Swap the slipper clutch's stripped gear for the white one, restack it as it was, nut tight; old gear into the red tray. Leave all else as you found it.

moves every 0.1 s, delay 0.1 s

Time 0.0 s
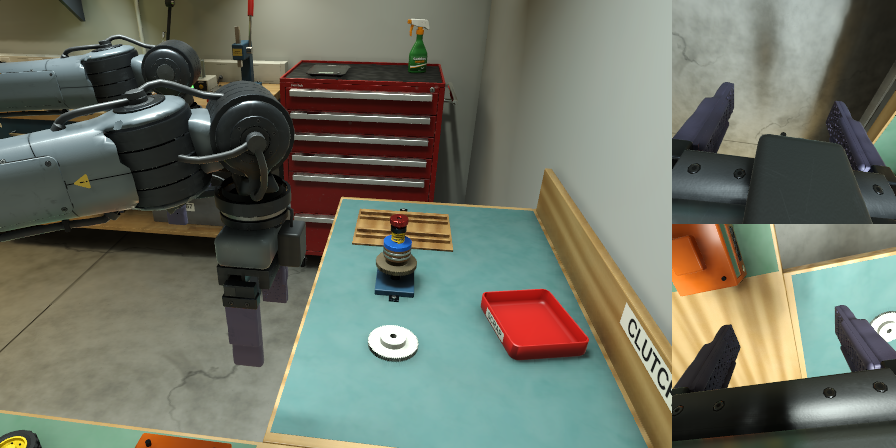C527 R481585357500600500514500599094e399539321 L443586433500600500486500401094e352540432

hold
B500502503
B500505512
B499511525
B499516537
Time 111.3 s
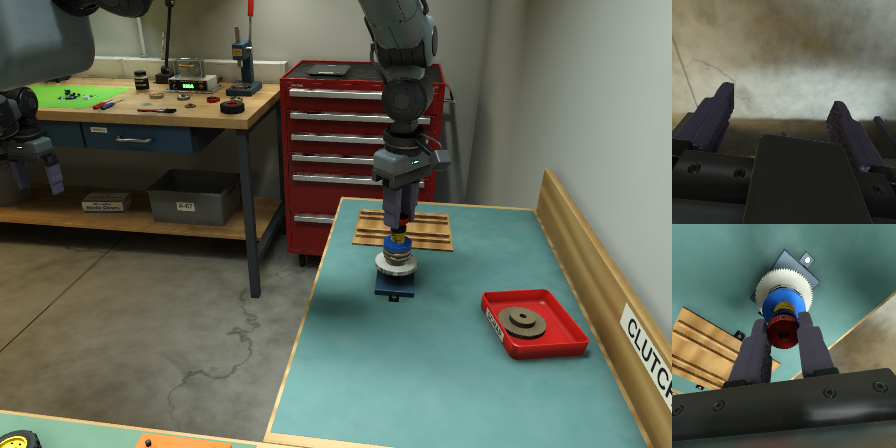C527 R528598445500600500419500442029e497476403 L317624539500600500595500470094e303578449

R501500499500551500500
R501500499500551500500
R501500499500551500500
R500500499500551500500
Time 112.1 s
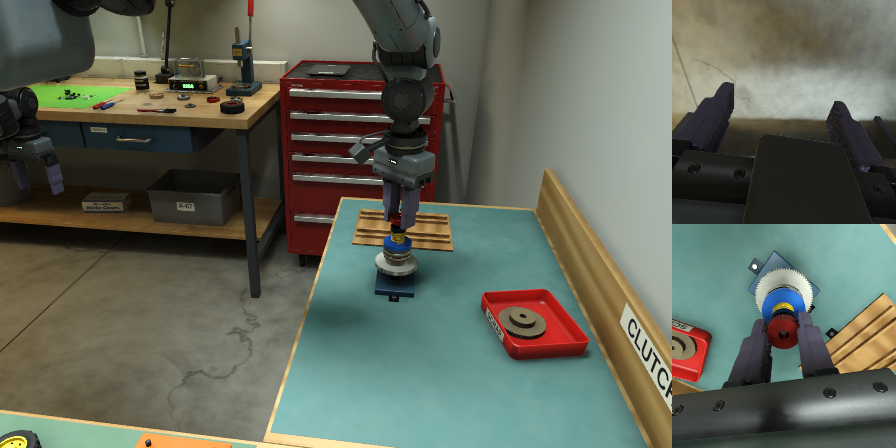C527 R528598445500600500442500581029e496482398 L317624539500600500595500470094e303578449

R500500499500547500512e498507494
R500500499500529500500
R500500499500510500500
hold
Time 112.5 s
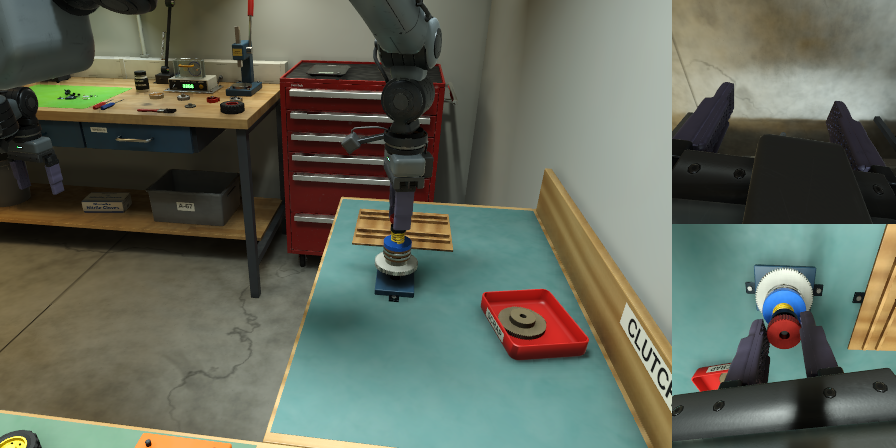C527 R528598445500600500494500600041e495484396 L317624539500600500595500470094e303578449

hold
hold
R500500500500478500500
R500500500500456500500
R500500500500450500500
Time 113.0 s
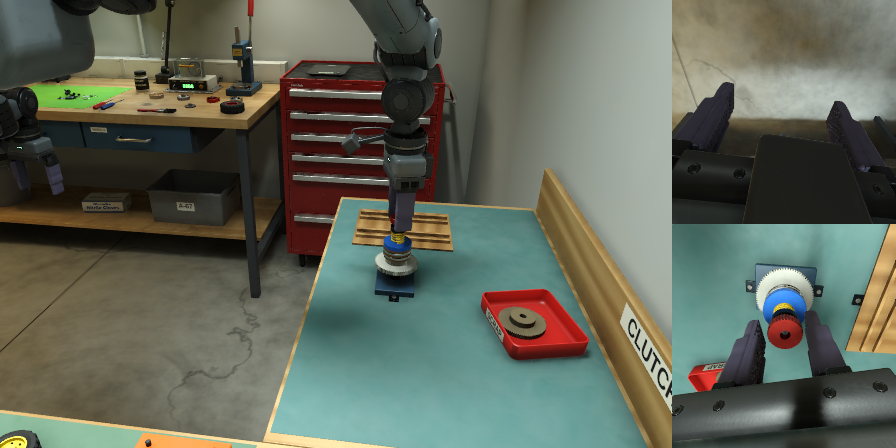C527 R529598445500600500480500598041e495483397 L317624539500600500595500470094e303578449

R500499501500450500500
R500500500500449500500e500496502
R500500500500449500500
R500500500500449500500
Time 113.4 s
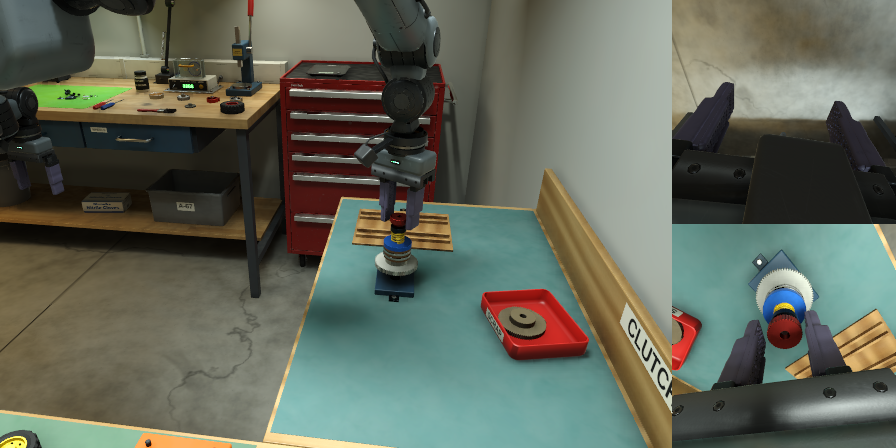C527 R529598445500600500417500555041e496481399 L317624539500600500595500470094e303578449

R500500500500449500500
R500500500500450500500
R500500500500450500500
R500500500500449500500e501495503
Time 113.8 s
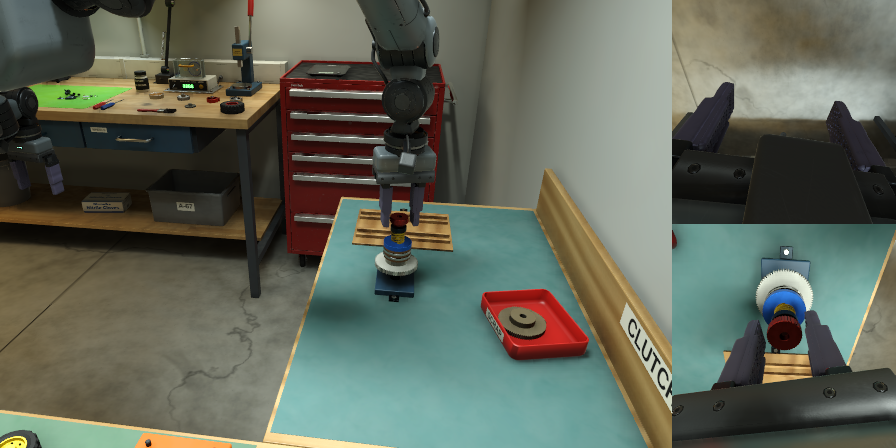C527 R528598445500600500402500480041e496478401 L317624539500600500595500470094e303578449

R500500500500449500500
R500500500500449499500
R500500500500449499500
R500500500500449500500
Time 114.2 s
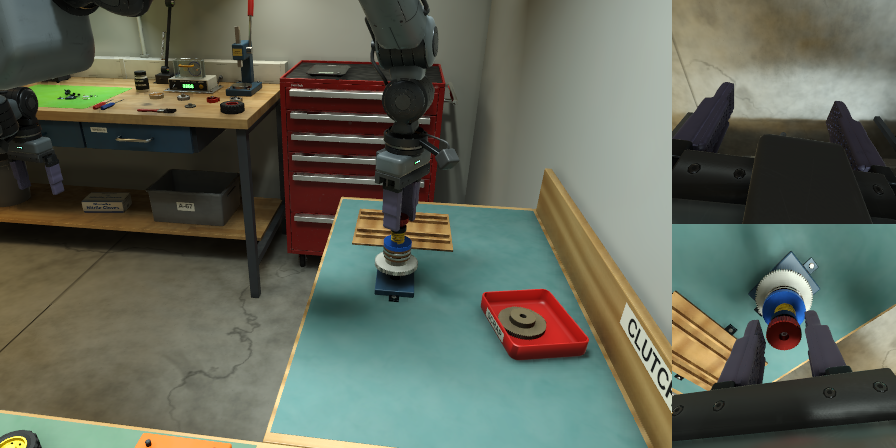C527 R528598445500600500445500417041e497475403 L317624539500600500595500470094e303578449

R500500500500450500500
R500499500500450500500e500496504
R499500500500449500500
R500500500500449500500
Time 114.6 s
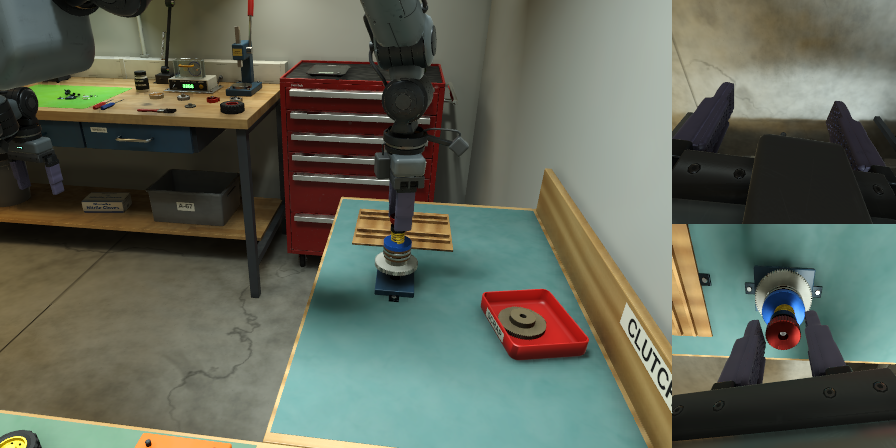C527 R528598445500600500529500404041e498472407 L317624538500600500595500470094e303578449

R500500500500449500500
R500500500500449500500
R500500500500449500500
R500500500500450500500e501496506
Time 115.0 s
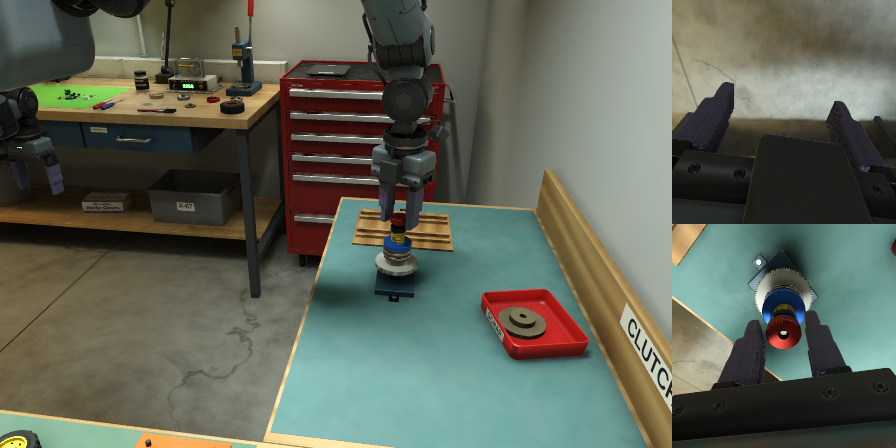C527 R528598445500600500589500453041e498468411 L317624539500600500595500470094e303578449

R500500500500450500500
R500500500500449500500
R501500500500449500500
R500500500500449500500
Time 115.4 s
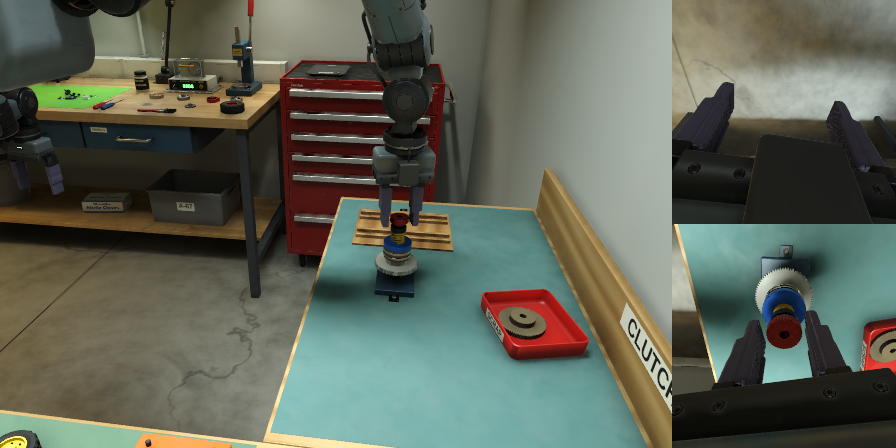C527 R528598445500600500598500520041e499467413 L317624539500600500595500470094e303578449

R500500500500453500500
R500500500500471500500
hold
hold
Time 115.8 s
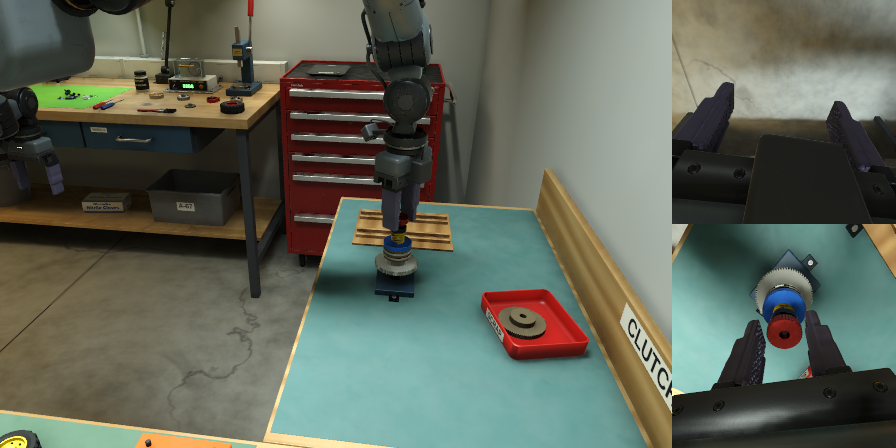C527 R529598445500600500567500575041e499464417 L317624539500600500595500470094e303578449

R500500500500500500460
hold
hold
hold
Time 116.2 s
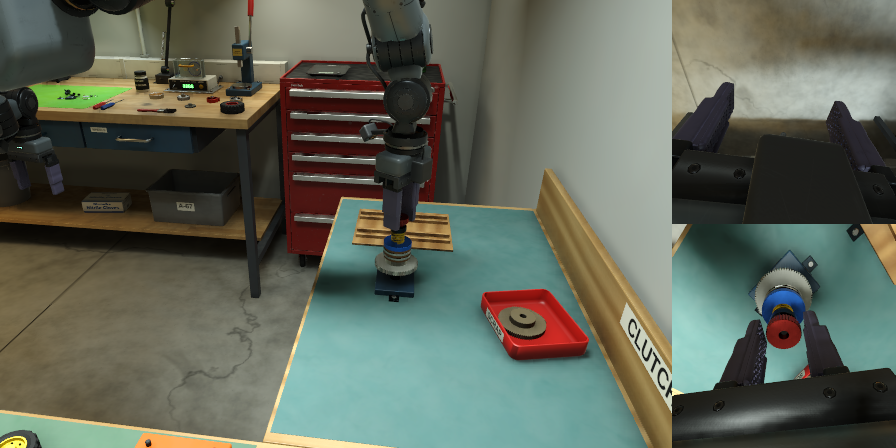C527 R529598445500600500566500575029e499464417 L317624539500600500595500470094e303578449

hold
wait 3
R500500500500522500500e499504492
R500500500500544500500
R500500500500550500500
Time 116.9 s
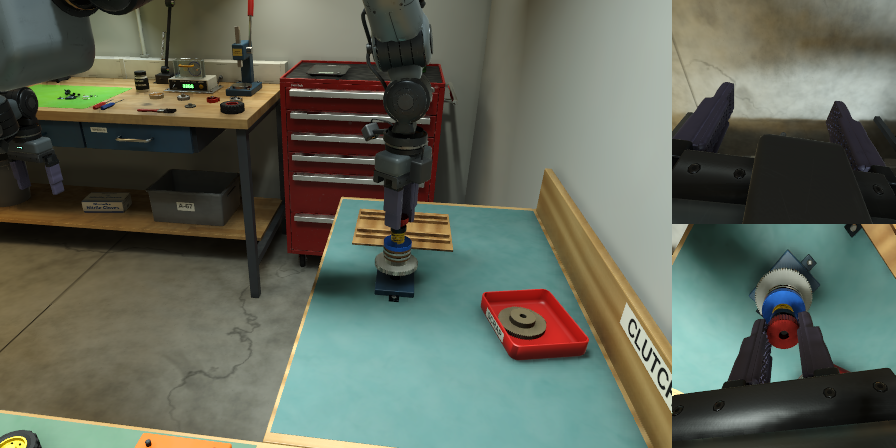C527 R529598445500600500576500566029e499465416 L317624539500600500595500470094e303578449

R500500500500550500500
R500500500500551500500
R500500500500551500500
R500500500500551500500
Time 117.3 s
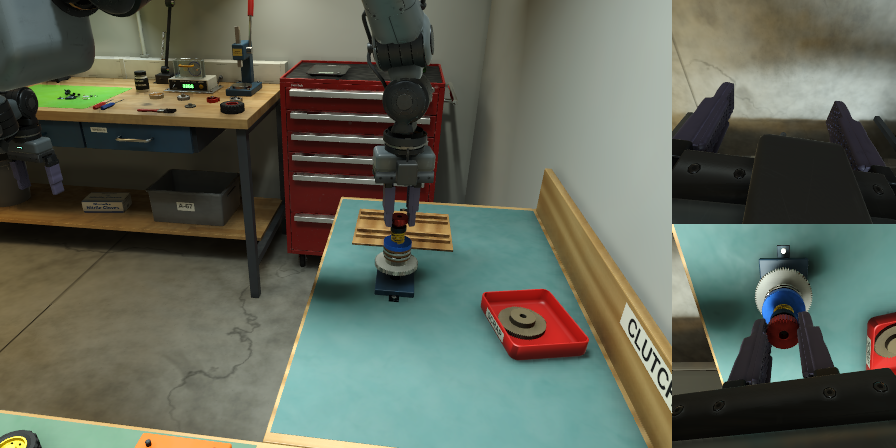C527 R528598445500600500599500484029e498468411 L317624539500600500595500470094e303578449

R500500500500551500500e498507488
R501500500500551500500
R501500500500551500500
R501500500500551500500
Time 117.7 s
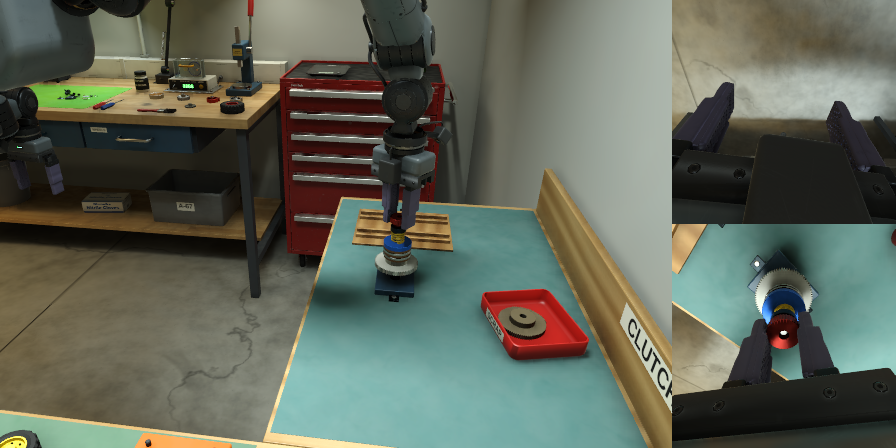C527 R528598445500600500566500425029e498471408 L317624539500600500595500470094e303578449

R501500500500550500500
R501500499500551500500
R501500499500551500500
R501500499500551500500e498508492
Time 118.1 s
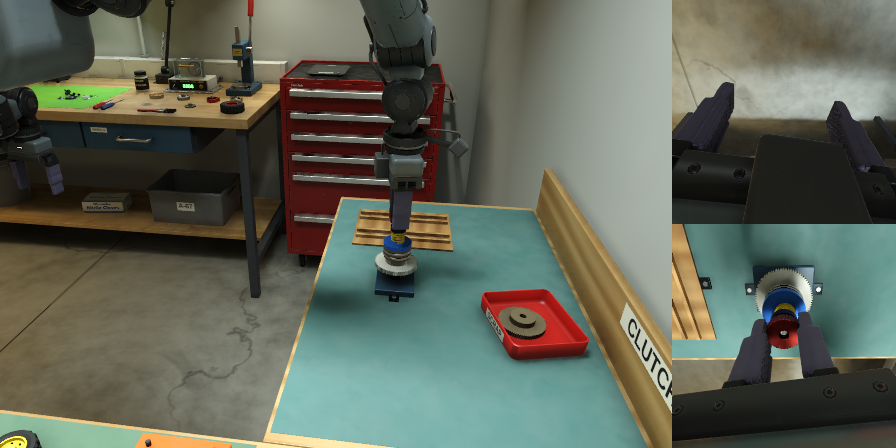C527 R528598445500600500493500400029e497473405 L317624539500600500595500470094e303578449

R501500499500551500500
R501500499500551500500
R501500499500551500500
R501500499500550500500
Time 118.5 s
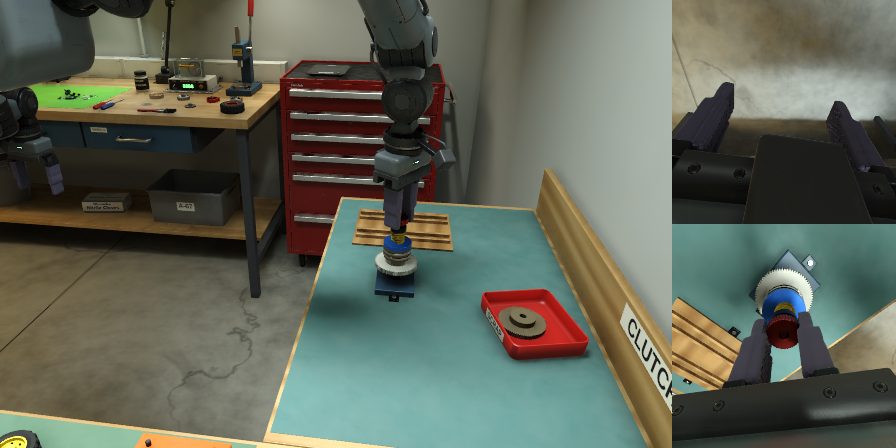C527 R528598445500600500425500434029e497476402 L317624539500600500595500470094e303578449

R501500499500550500500
R501500499500551500500e498509492
R501500499500551500500
R500500499500551500500
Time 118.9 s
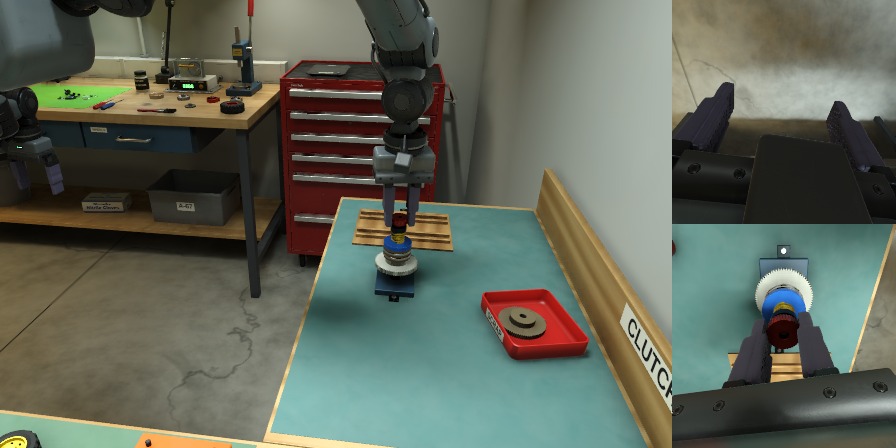C527 R528599445500600500401500516029e496480399 L317624539500600500595500470094e303578449

R500500499500551500500
R500500499500551500500
R500500499500551500500
R500500499500551500500
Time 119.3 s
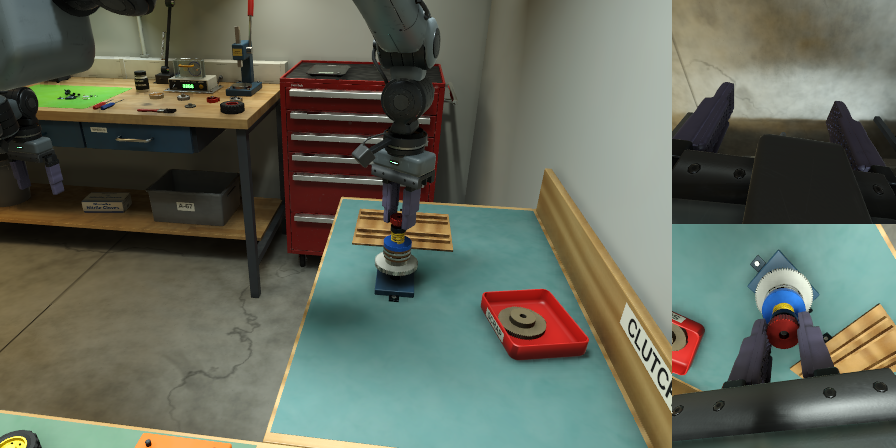C527 R528599445500600500434500575029e496482398 L317624539500600500595500470094e303578449

R500500499500547500512e498508494
R500500499500529500500
R500500499500510500500
hold
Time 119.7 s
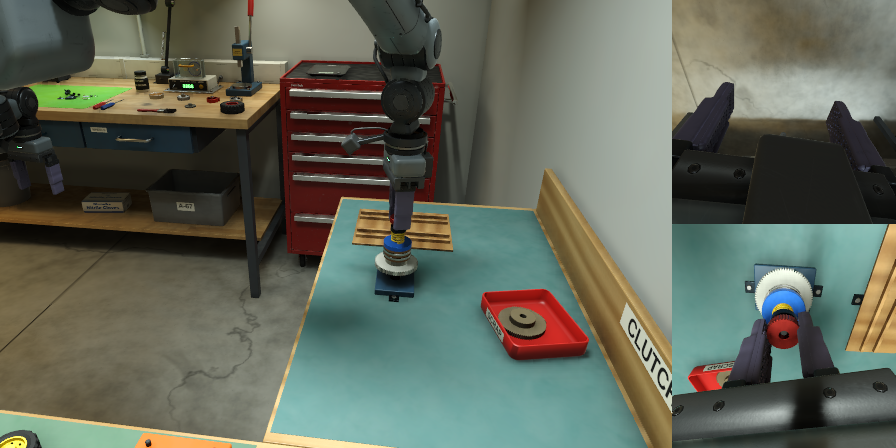C527 R528599445500600500493500600030e495484396 L317624539500600500595500470094e303578449

hold
hold
hold
hold
R500500500500478500500
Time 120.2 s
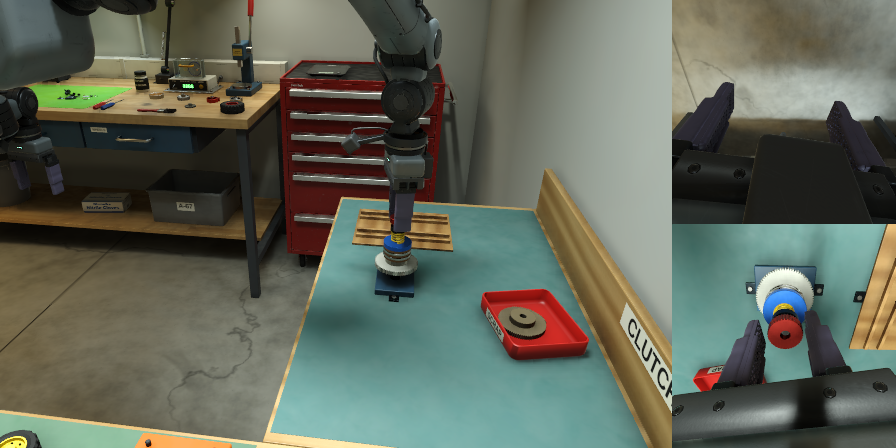C527 R528599445500600500493500600041e495484396 L317624539500600500595500470094e303578449

R500500500500456500500
R500500500500450500500
R500500501500450500500
R500500500500449500500
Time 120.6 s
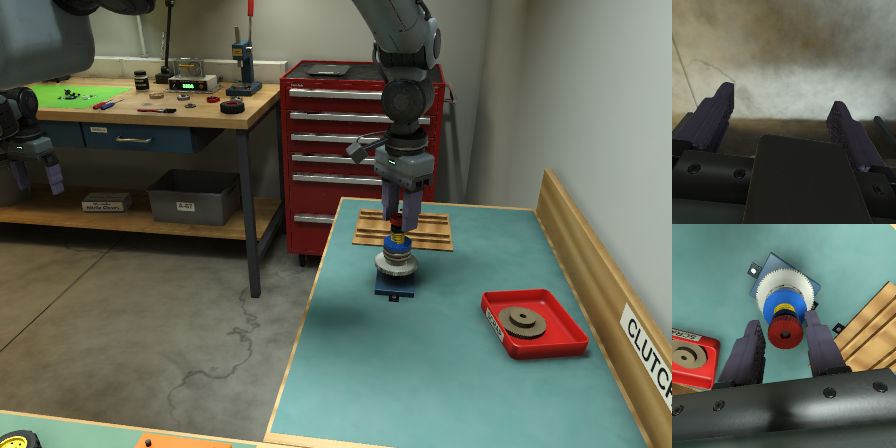C527 R528599445500600500436500577041e496482398 L317624539500600500595500470094e303578449

R500500501500449500500e501497503
R500500500500449500500
R500500500500449500500
R500499500500449500500
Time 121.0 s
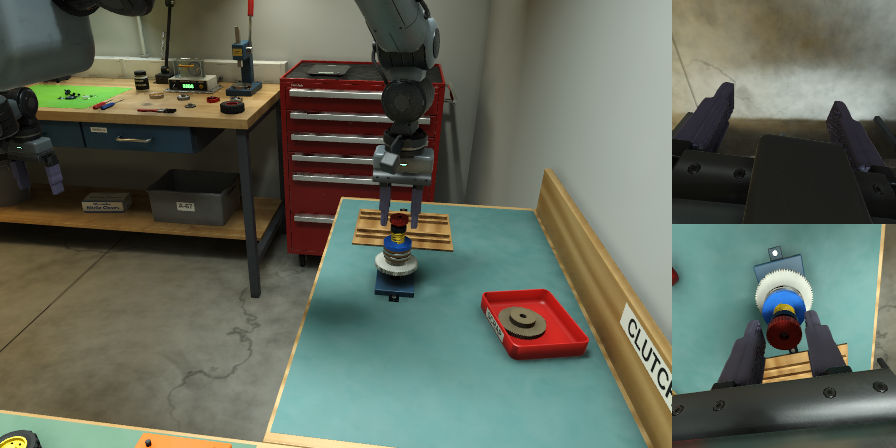C527 R528599445500600500400500499041e496479400 L317624539500600500595500470094e303578449

R500500500500449500500
R500500500500450500500
R500500500500450500500e500495502
R500500500500449500500
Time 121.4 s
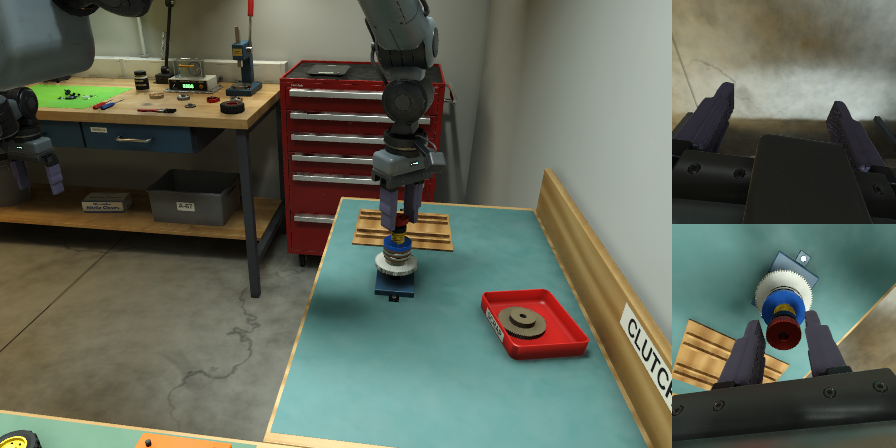C527 R528599445500600500423500436041e497476402 L317624539500600500595500470094e303578449

R500500500500449500500
R500500500500449500500
R500500500500449500500
R500500500501450500500
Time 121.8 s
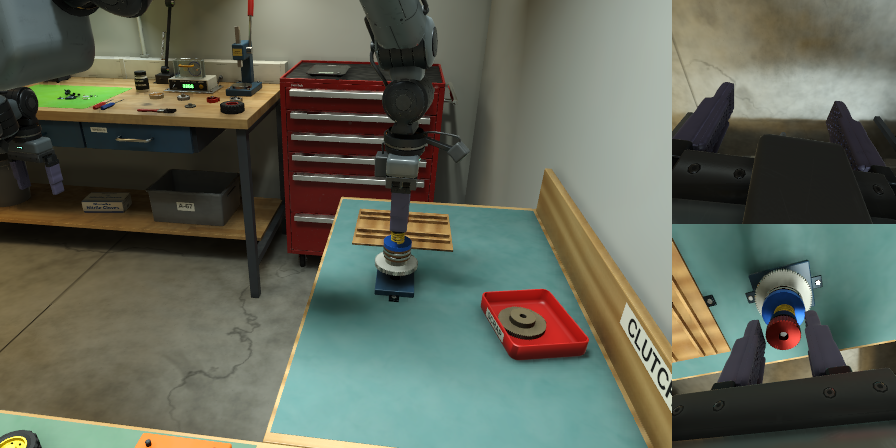C527 R528599445500600500491500400041e498474405 L317624539500600500595500470094e303578449

R500500500501450500500
R500500500500449499500e500495504
R500500500500449499500
R500500500500449500500
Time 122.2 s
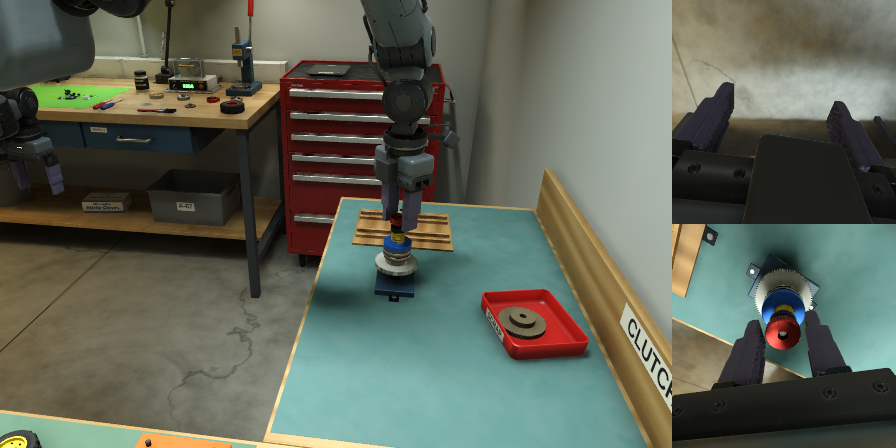C527 R528599445500600500564500423041e498471407 L317624539500600500595500470094e303578449

R500500500500449500500
R500500500500450500500
R500500500500450500500
R500500500500449500500e501495506
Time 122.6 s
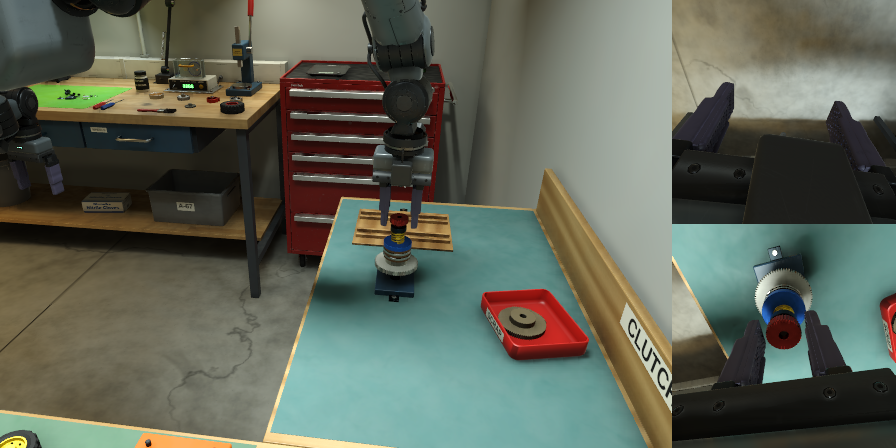C527 R528599445500600500600500501041e499467412 L317624539500600500595500470094e303578449

R500499500500449500500
R500500500500450500500
R500500500500453500500
R500500500500471500500
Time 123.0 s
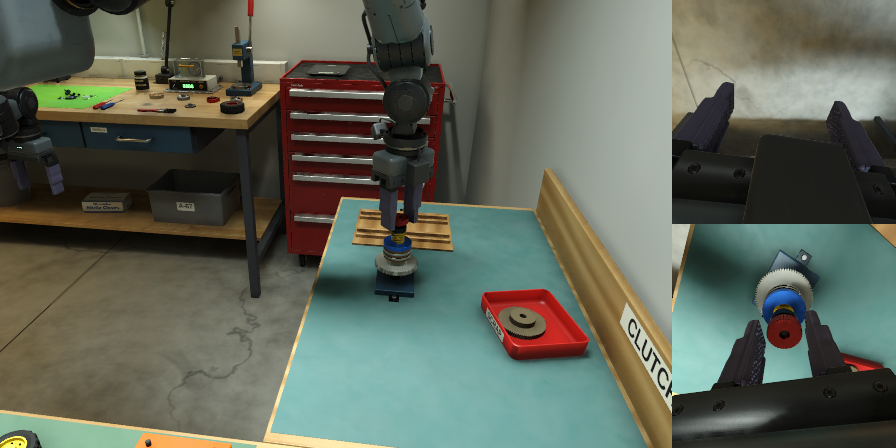C527 R528599445500600500572500570041e499465416 L317624539500600500595500470094e303578449

R500500500500490500500
hold
R500500500500501500460
hold
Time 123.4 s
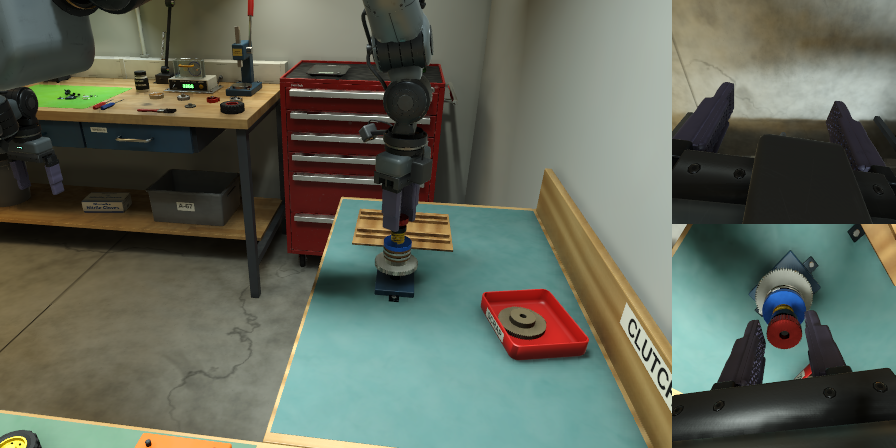C527 R528599445500600500565500576041e499465417 L317624539500600500595500470094e303578449

R500500500500500500500
hold
hold
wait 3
R500500500500522500500
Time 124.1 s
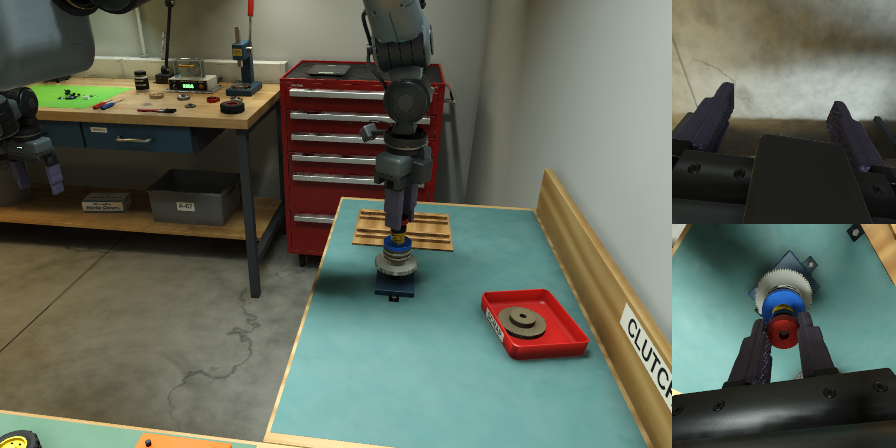C527 R529599445500600500565500576029e499465417 L317624539500600500595500470094e303578449

R500500500500544500500
R500500500500550500500e498507488
R500500500500551500500
R500500500500551500500
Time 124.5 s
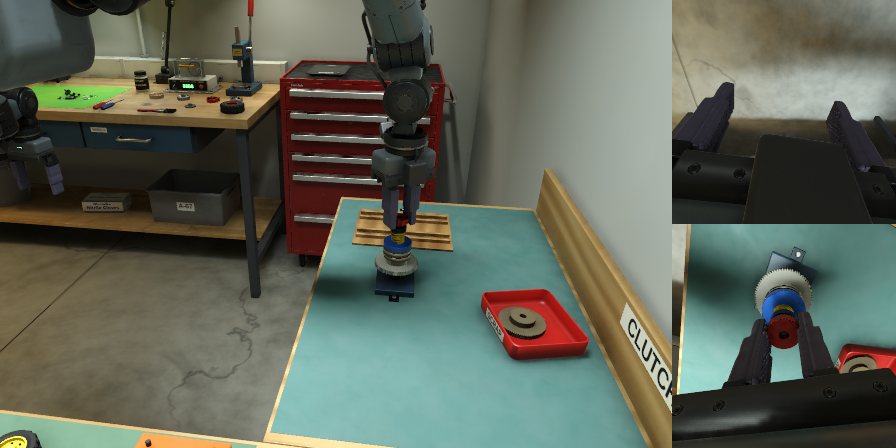C527 R528599445500600500595500533029e499467413 L317624539500600500595500470094e303578449

R500500500500551500500
R500500500500551500500
R500500500500550500500
R501500500500551500500e499508490
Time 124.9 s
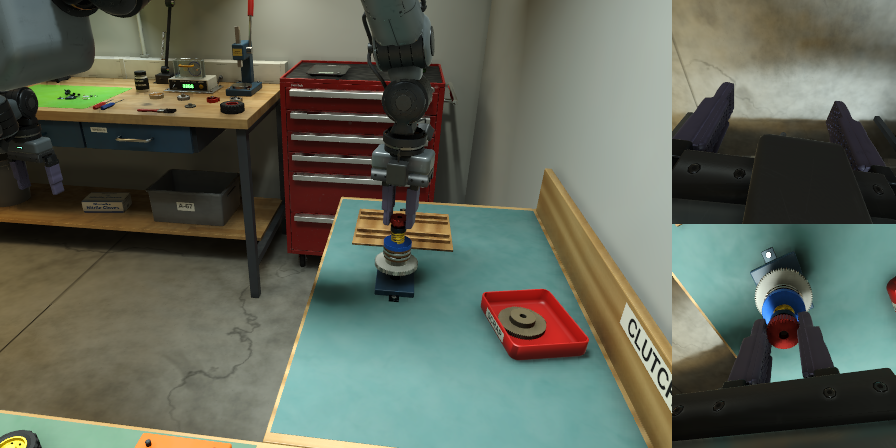C527 R528599445500600500585500447029e498470409 L317624539500600500595500470094e303578449

R501500500500551500500
R501500500500551500500
R501500500500551500500
R501500499500551500500
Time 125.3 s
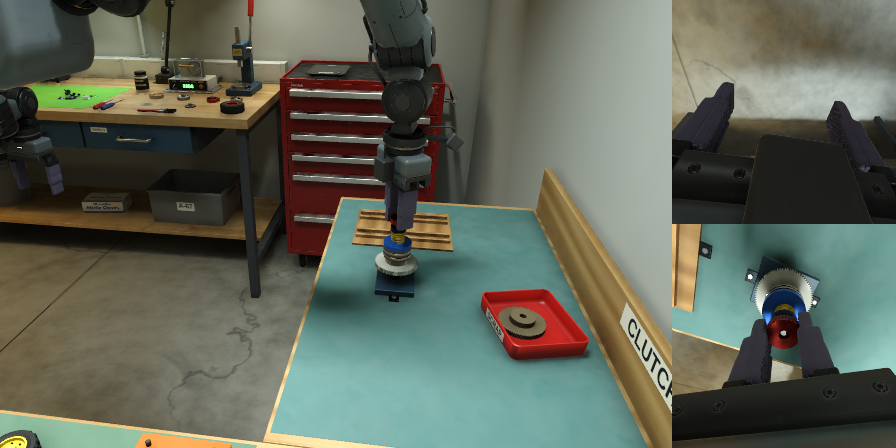C527 R528599445500600500532500405029e498472406 L317624539500600500595500470094e303578449

R501500499500551500500
R501500499500551500500e498507492
R501500499500551500500
R501500499500551500500
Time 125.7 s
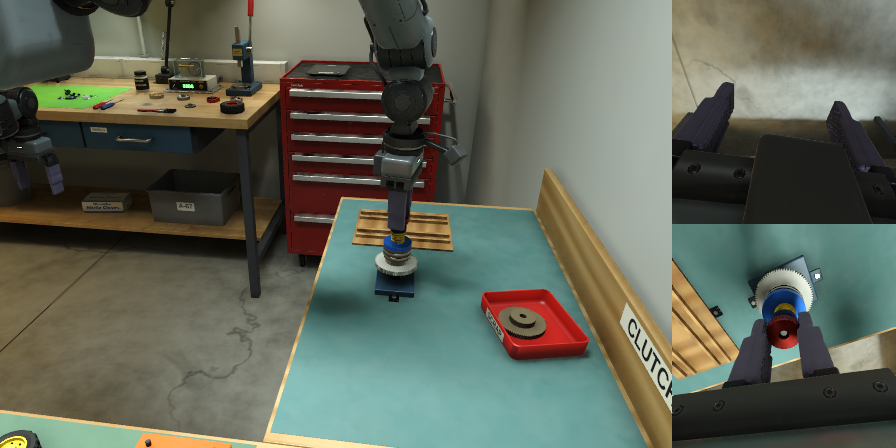C527 R528599445500600500456500410029e497475404 L317624539500600500595500470094e303578449

R501500499500551500500
R501500499500551500500
R501500499500551500500e498507493
R501500499500551500500
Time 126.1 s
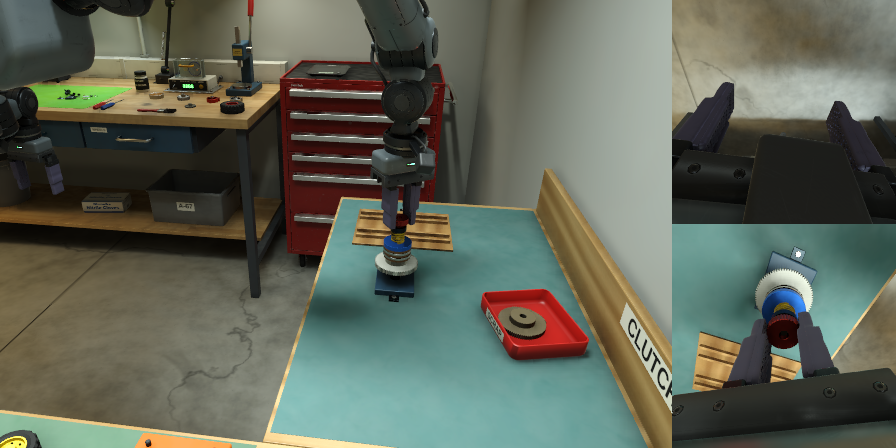C527 R528599445500600500405500468029e497477402 L317624539500600500595500470094e303578449

R501500499500550500500
R500500499500551500500
R500500499500551500500
R500500499500551500500e498508494
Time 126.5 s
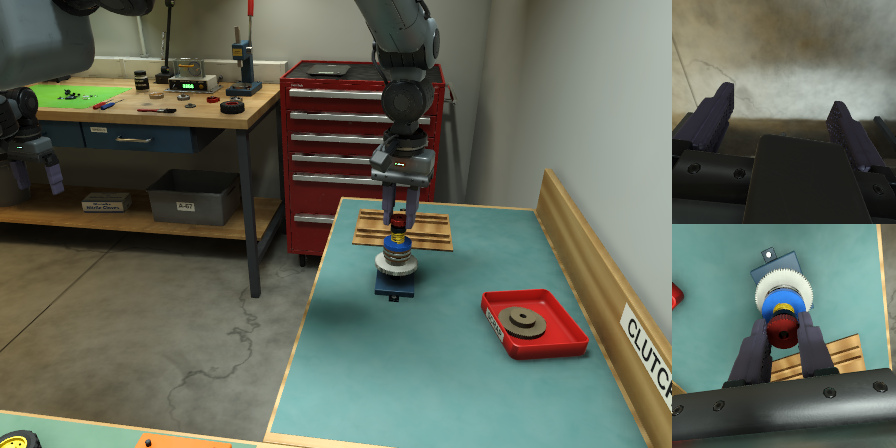C527 R528599445500600500410500544029e496480399 L317624539500600500595500470094e303578449

R500500499500551500500
R500500499500551500500
R500500499500547500512
R500500499500529500500
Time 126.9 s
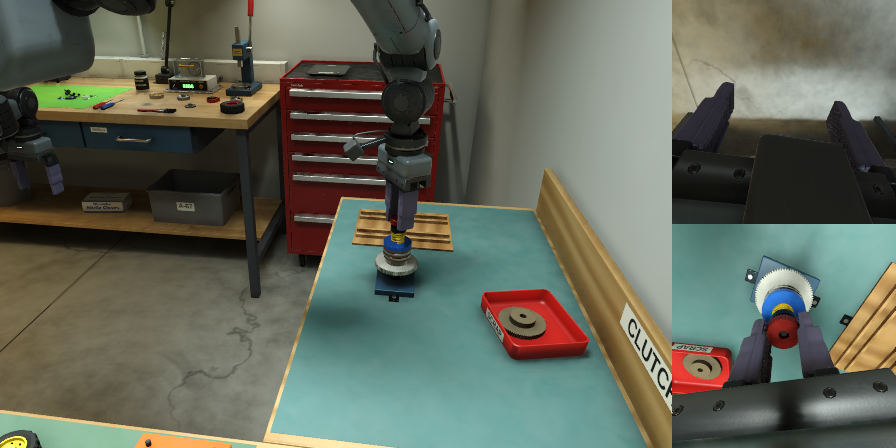C527 R528599445500600500468500595029e496483397 L317624539500600500595500470094e303578449

hold
R500500499500501500500
hold
hold
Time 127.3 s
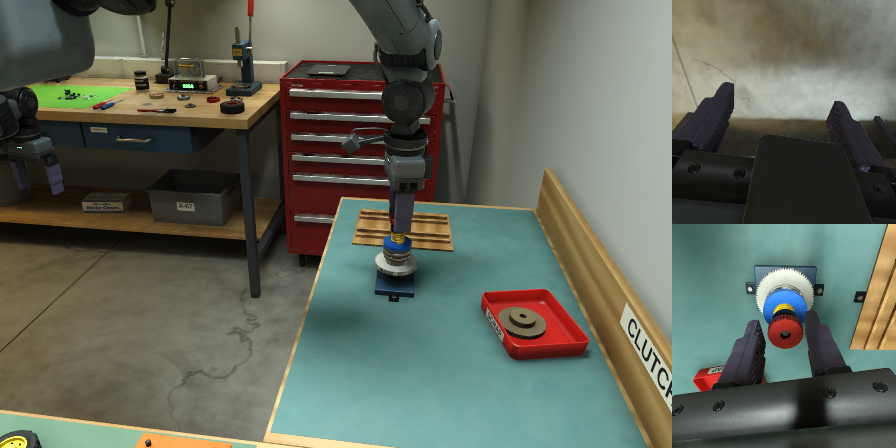C527 R528599445500600500493500600041e495484397 L317624539500600500595500470094e303578449

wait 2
R500500500500478500500
R500500500500457500500e500496501
R500500501500450500500
R500500501500449500500
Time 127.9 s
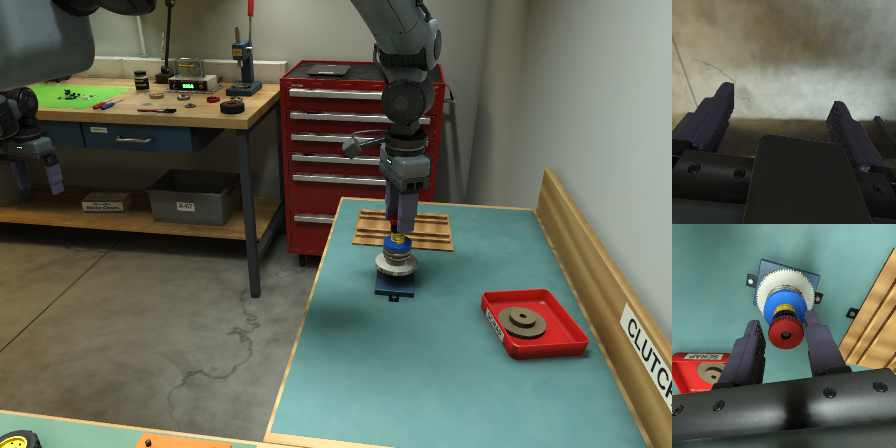C527 R528599445500600500461500592041e495483397 L317624539500600500595500470094e303578449

R500500500500449500500
R500500500500449500500
R500500500500449500500e500496501
R500500501501449500500
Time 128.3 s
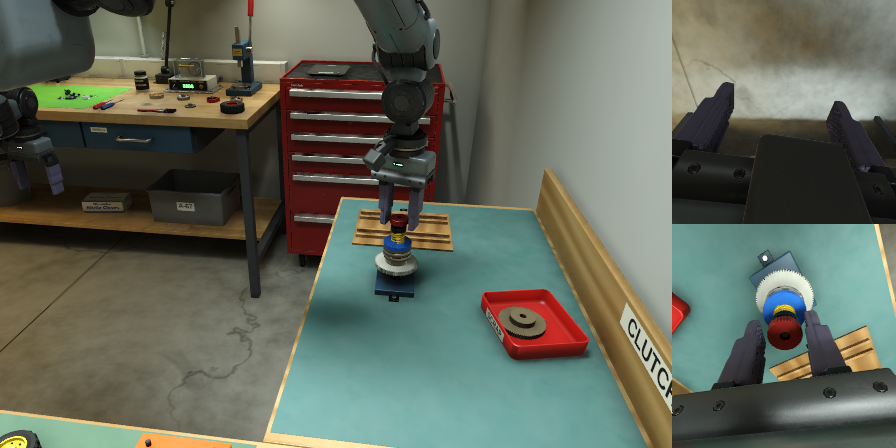C527 R528599445500600500407500538041e496480400 L317624539500600500595500470094e303578449

R500500500500450500500
R500500499500450499500
R500500500500449500500
R500500500500449500500
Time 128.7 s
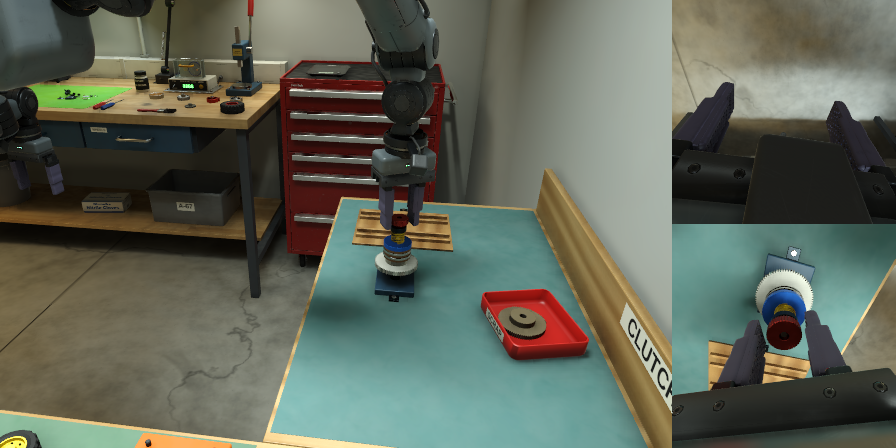C527 R528599445500600500408500461041e497477401 L317624539500600500595500470094e303578449

R500499501500449500500
R500499499500449499500e500495503
R500500500500450500500
R500501500500450500500
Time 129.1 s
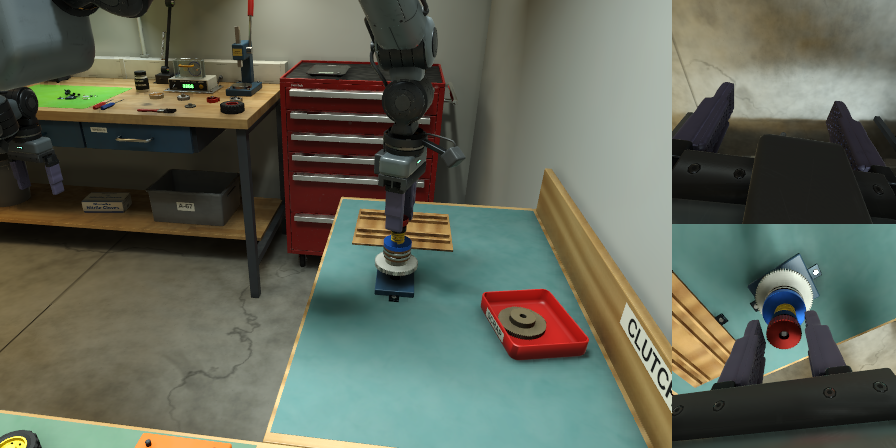C527 R528599445500600500472500404041e497474404 L317624539500600500595500470094e303578449

R500500500500449500500
R500499500500449500500
R500500500500449500500
R500500500500449500500e501496505
